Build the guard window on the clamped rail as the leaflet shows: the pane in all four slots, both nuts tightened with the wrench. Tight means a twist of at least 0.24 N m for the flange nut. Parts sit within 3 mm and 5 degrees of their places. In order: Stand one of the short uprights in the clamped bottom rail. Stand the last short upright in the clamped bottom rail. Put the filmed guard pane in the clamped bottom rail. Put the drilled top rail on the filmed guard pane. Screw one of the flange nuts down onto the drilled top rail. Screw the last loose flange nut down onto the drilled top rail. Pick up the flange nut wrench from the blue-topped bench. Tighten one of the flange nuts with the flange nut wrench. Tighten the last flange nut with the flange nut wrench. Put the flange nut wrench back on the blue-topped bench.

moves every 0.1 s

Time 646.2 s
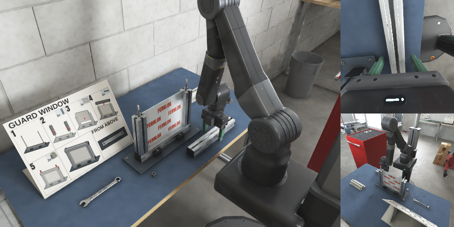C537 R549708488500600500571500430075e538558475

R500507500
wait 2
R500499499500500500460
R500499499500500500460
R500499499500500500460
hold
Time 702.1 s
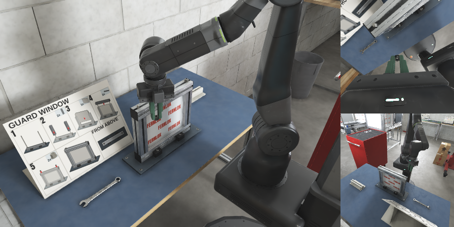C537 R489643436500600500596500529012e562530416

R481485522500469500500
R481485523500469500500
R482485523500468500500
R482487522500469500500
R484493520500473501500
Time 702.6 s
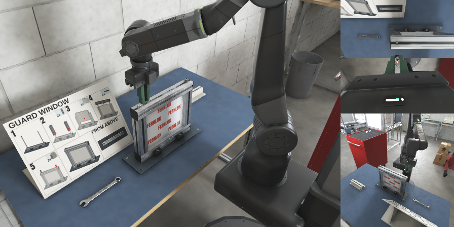C537 R477634450500600500559500581012e554532419

R487500516500478501500
R493507509501487500500
R498511503501495500500
R501508500
hold
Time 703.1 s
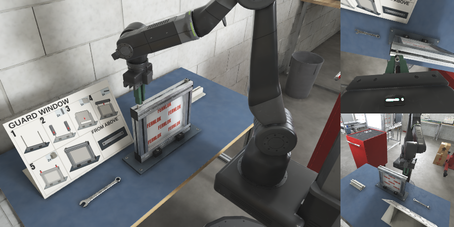C537 R475638453500600500545500589012e549534421

hold
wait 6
R500500500
R498501501
R497502502
R497502503
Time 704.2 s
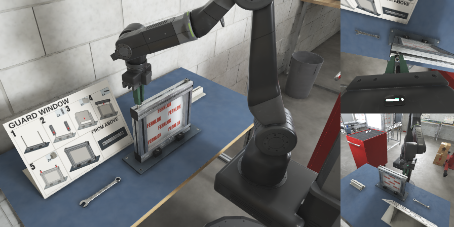C537 R474639453500600500545500589012e548534422

R497502503
R498503502
R499503501
R500503500
R501504500
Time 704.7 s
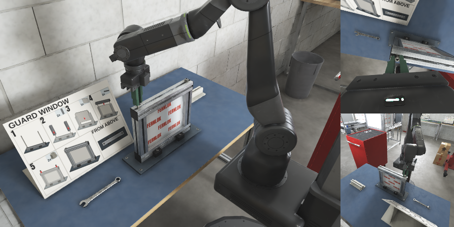C537 R472641454500600500545500589012e545535422

R501504500
R501504500
R501504500
R501503500
hold
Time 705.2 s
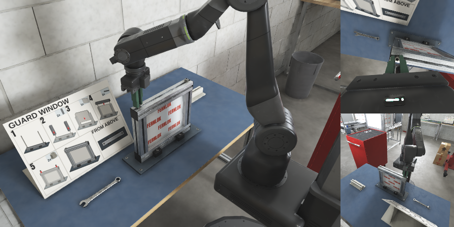C537 R472642454500600500545500589012e544535423

hold
R501501500500519500500
R501501500500538500500
R501501500500549500500
R501501500500553500500
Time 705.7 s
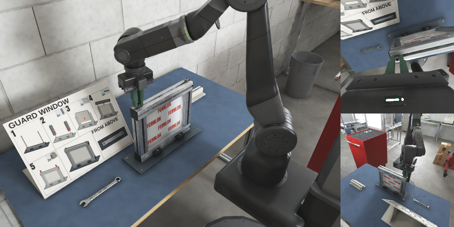C537 R472642454500600500580500560012e544535423

R501501500500555500500
R501501500500556500500
R501501500500557500500
R502501500500556500500
R502501500500556500500
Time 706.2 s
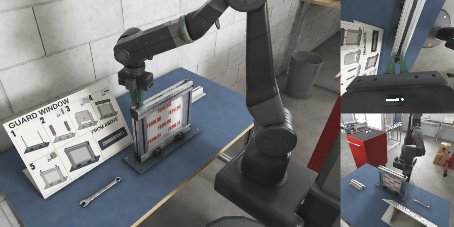C537 R472643454500600500588500452012e544535423

R502501500500556500500
R502501500500556500500
R502501500500556500500
R502501500500556500500
R502501500500556500500
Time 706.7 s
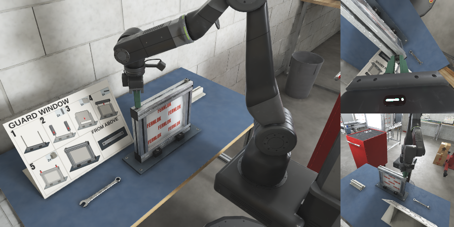C537 R472643454500600500503500400012e544535423

R502501500500556500500
R502501500500557500500
R502501500500557500500
R502501500500556500500
R502501500500556500500
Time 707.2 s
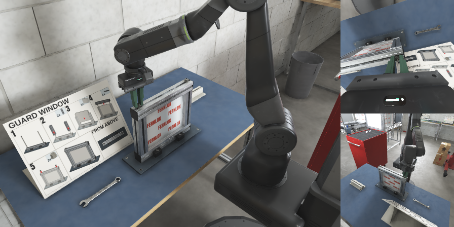C537 R472643454500600500415500448012e544535423

R502501500500556500500
R502501500500556500500
R502501499500556500500
R502501499500556500500
R502501500500556500500
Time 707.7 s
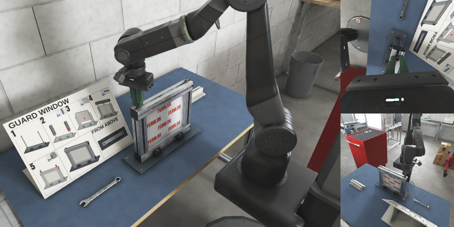C537 R472643454500600500408500538012e544535423

R501501500500556500500
R501501500500555500500
R501501500500552500500
R501501500500545500515
R501501500500527500510
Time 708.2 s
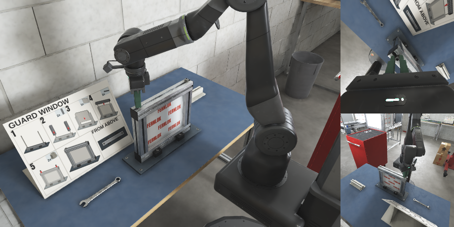C537 R472643454500600500483500599012e544535423

R501501500500510500500
hold
hold
hold
R501499500500497500500
R501499500500483500500
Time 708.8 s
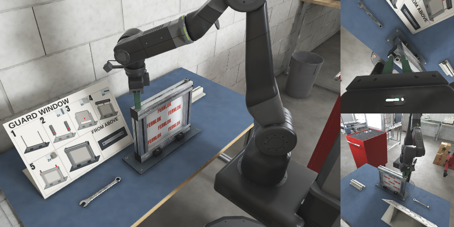C537 R472643454500600500487500599022e544535423

R501499500500467500500
R501499500500455500500
R501500500500448500500
R501500499500445500500
R502499499500445500500
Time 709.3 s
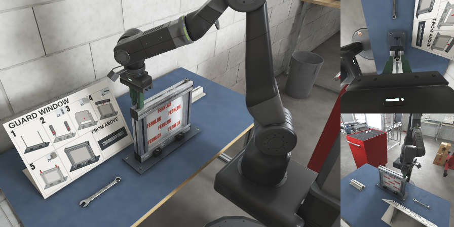C537 R472643454500600500417500556022e544535423

R502499500499445500500
R501499501499445500500
R500500500500445500500
R501500500500444500500
R501499500500444500500
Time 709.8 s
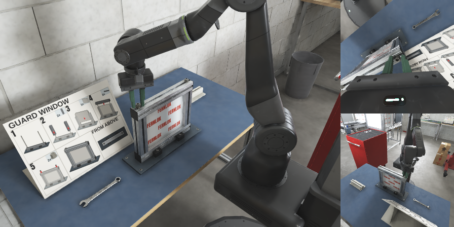C537 R472643454500600500406500466022e544535423

R501499500500445500500
R501499500500445500500
R501500500500445500500
R501500500500445500500
R502500500500444500500
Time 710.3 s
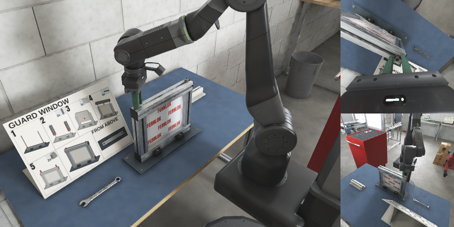C537 R472643454500600500492500400022e544535423

R501499500500444500500
R501499500500445500500
R501499500500445500500
R501499500500445500500
R501499500500445500500
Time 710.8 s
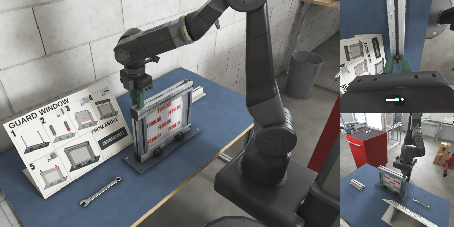C537 R472643454500600500576500435022e544535423

R501500500500445500500
R501500500500444500500
R501499500500445500500
R501499500500451500500
R501499500500460500478
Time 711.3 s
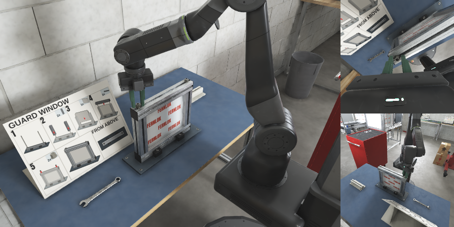C537 R472643454500600500592500540022e544535423

R501500500500475500500
R501500500500488501500
hold
hold
hold
hold
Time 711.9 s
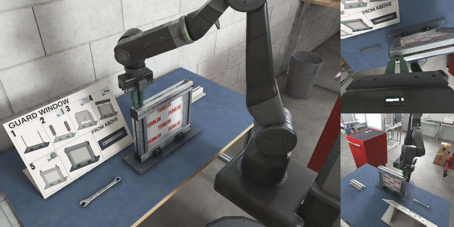C537 R472643454500600500579500561012e544535423

R501500500500518500500
R502500500500536500500
R502500500500547500500
R501500500500553500500
R501500500500555500500
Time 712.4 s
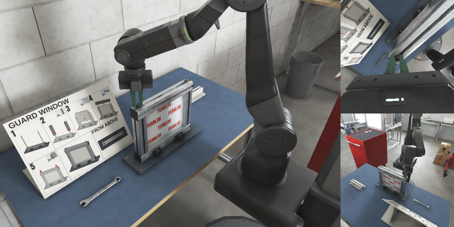C537 R472643454500600500600500510012e544535423

R501500500500555500500
R502500500500555500500
R502500500500555500500
R502500500500556500500
R502500500500556500500
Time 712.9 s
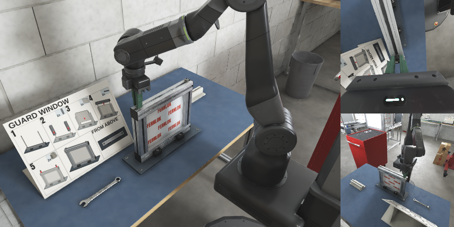C537 R472643454500600500559500419012e544535423

R502500500500555500500
R502500500500555500500
R502500500500556500500
R502500500500556500500
R502500500500555500500
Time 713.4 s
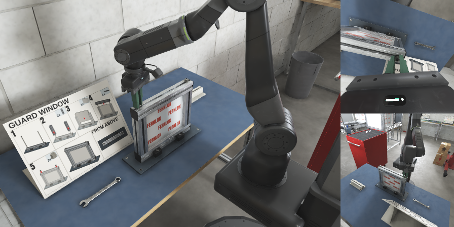C537 R472643454500600500450500414012e544535423

R502500500500555500500
R502500500500555500500
R502500500500555500500
R502500500500556500500
R502500500500556500500
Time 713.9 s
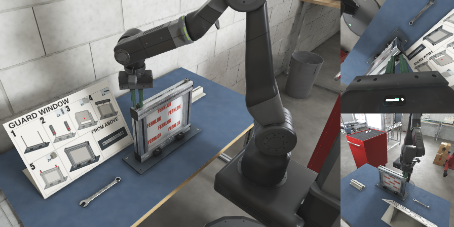C537 R472643454500600500400500500012e544535423

R502500500500555500500
R502500500500555500500
R502500500500555500500
R502500500500555500500
R502500500500550500500
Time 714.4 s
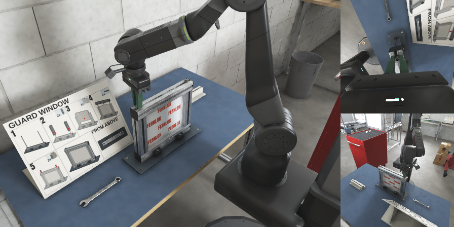C537 R472643454500600500449500586012e544535423

R502500500500542500515
R502500500500525500510
hold
R502499500500501500500
R501499500500497500500
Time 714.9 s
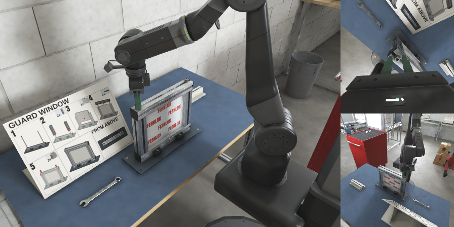C537 R472643454500600500487500599022e544535423

R500499500500483500500
R500500500500467500500
R501499500500455500500
R501499500500448500500
R501499500500445500500
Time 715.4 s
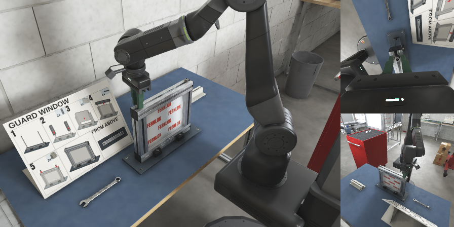C537 R472643454500600500438500579022e544535423

R501500500500445500500
R501500499500445500500
R501499499500444500500
R501499500500444500500
R501499500500445500500
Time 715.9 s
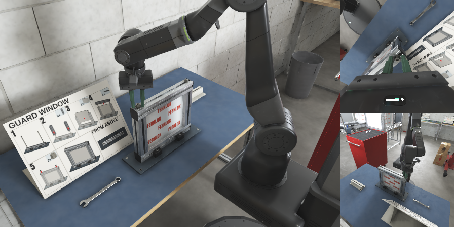C537 R472643454500600500403500475022e544535423

R501500500500445500500
R502500500500445500500
R502499500500445500500
R501499500500445500500
R501499500500444500500
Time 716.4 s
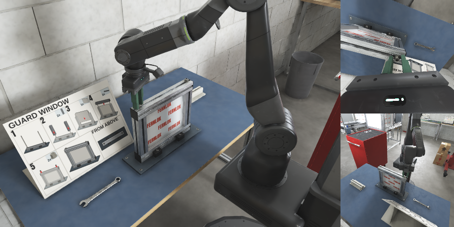C537 R472643454500600500472500404022e544535423

R501500500500444500500
R501499500500445500500
R501499500500445500500
R501499500500445500500
R501500500500445500500
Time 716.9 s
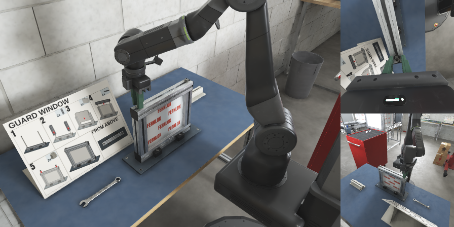C537 R472643454500600500569500428022e544535423

R501500500500444500500
R501499500500444500500
R501499500500445500500
R501499500500446500500
R501500500500451501500
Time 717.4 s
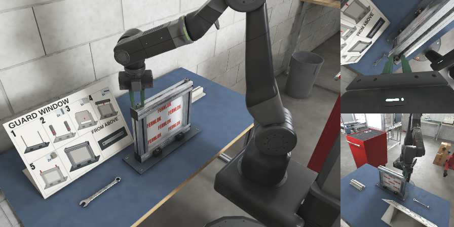C537 R472643454501600500597500523022e544535423

R501500500500459501478
R501499500500475500500
R501499500500489500500
R501499500500496500500
hold
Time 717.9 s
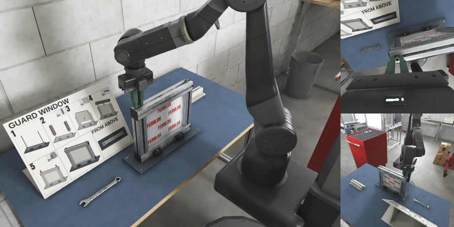C537 R472643454500600500579500561012e544535423

hold
hold
hold
R501500500500518500500
R501500500500537500500
R501500500500547500500
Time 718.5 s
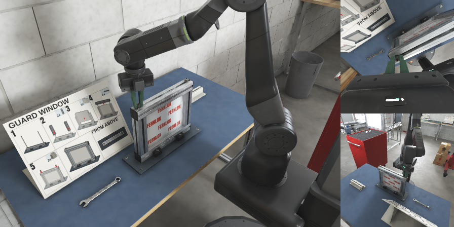C537 R472643454500600500596500529012e544535423

R501500500500552500500
R501500500500555500500
R502500500500556500500
R502500500500555500500
R502500500500555500500
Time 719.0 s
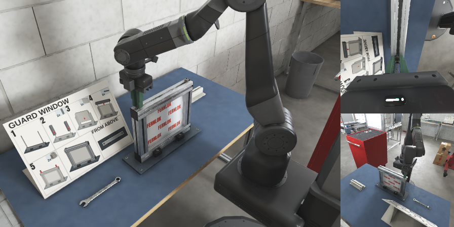C537 R472643454500600500574500433012e544535423

R502500500500556500500
R502500500500556500500
R502500500500555500500
R502500500500555500500
R502500500500555499500
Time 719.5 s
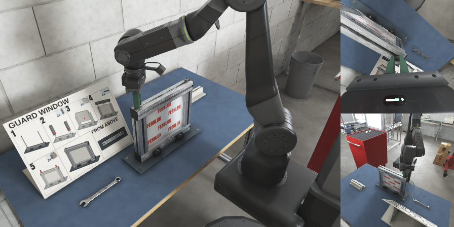C537 R472643454499600500479500402012e544535423

R502500500500555499500
R502500499500555500500
R502500499500556500500
R502500499500556500500
R502500499500555500500
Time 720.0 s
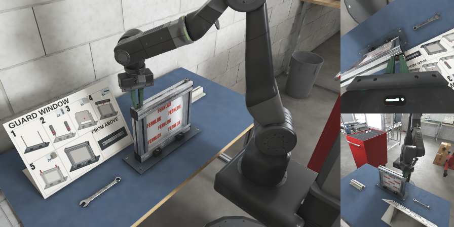C537 R472643454500600500405500469012e544535423

R502500499500555500500
R502500499500555500500
R502500499500555500500
R501500499500556500500
R501500499500556500500
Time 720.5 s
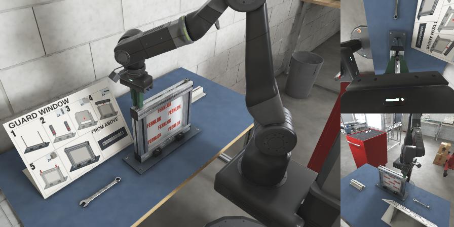C537 R472644454500600500426500567012e544535423

R501500499500554500500
R501500499500550500500
R501500499500542500515
R501500499500525500510
hold
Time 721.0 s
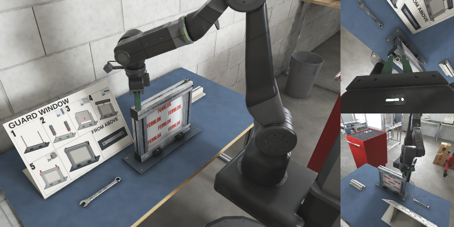C537 R472644454500600500486500599025e544535423

R501499500
R501499501500497500500
R501499500500483501500
R501499500500467501500
R501499500500455500500
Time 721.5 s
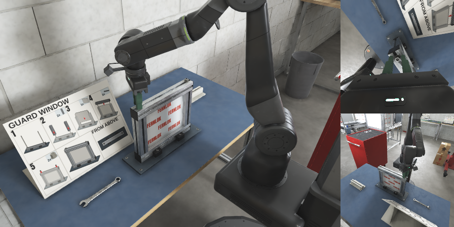C537 R472644454500600500455500589022e544535423

R501499500500448500500
R501500500500445500500
R501500500500445500500
R501500500500445500500
R501499500500445500500
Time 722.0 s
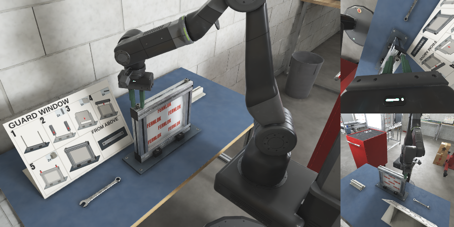C537 R472644454500600500402500517022e544535423

R501499500500445500500
R501499500500444500500
R501499500500444500500
R501499500500445500500
R501500500500445500500
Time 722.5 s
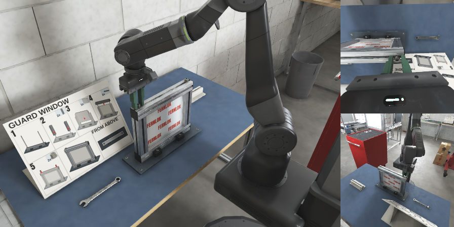C537 R472644454500600500444500417022e544535423

R501500500500445500500
R502499500500445500500
R502499500500445500500
R501499500500444500500
R501500500500444500500
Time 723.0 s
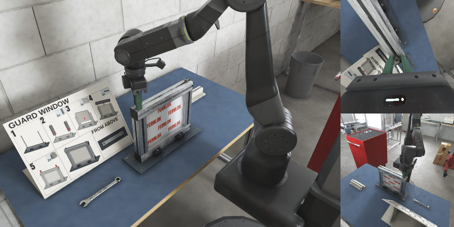C537 R472644454500600500534500406022e544535423

R501500500500445500500
R501499500500445500500
R501499500500445500500
R501499500500445501500
R501500500500444501500
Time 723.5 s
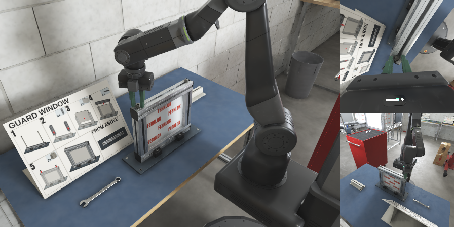C537 R472644454500600500600500492022e544535423

R501499500500445500500
R501499500500451500500
R501500500500460500478
R501500500500475500500
R501499500500488500500
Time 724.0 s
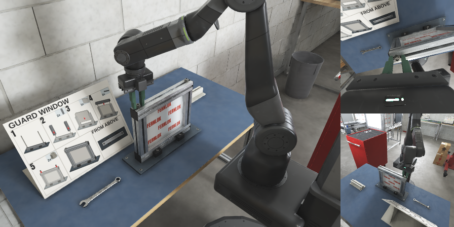C537 R472644454500600500581500558022e543535423

R501499500
hold
hold
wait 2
R501499500500518500500
R501499500500536500500
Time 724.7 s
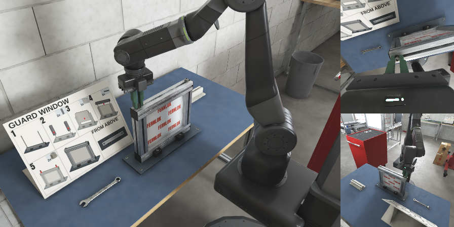C537 R472644454500600500585500552012e543535423

R501499500500547500500
R501499500500553500500
R501499500501555500500
R502499500501555500500
R502499500500555500500
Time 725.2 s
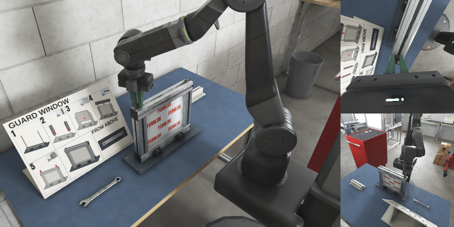C537 R472644454500600500591500459012e544535423

R502499500500555500500
R502499500500556500500
R502499500500556500500
R502499500500555500500
R502499500500555500500
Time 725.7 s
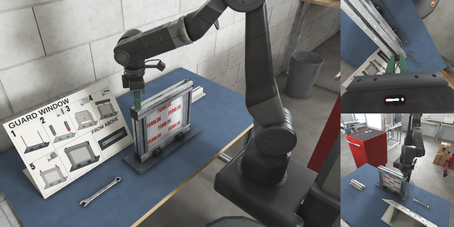C537 R472644454500600500521500402012e544535423

R502499500500556500500
R502499500500556500500
R502499500500555500500
R502499499500555500500
R502499499500555500500
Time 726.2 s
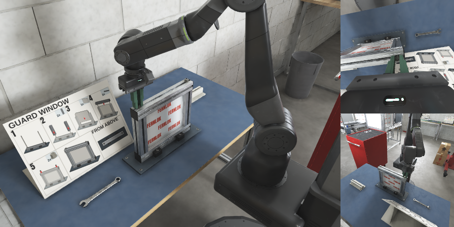C537 R472644454500600500419500441012e544535423

R502499499500555500500
R502499499500556500500
R502499499500556500500
R502499499500555500500
R501499499500555500500
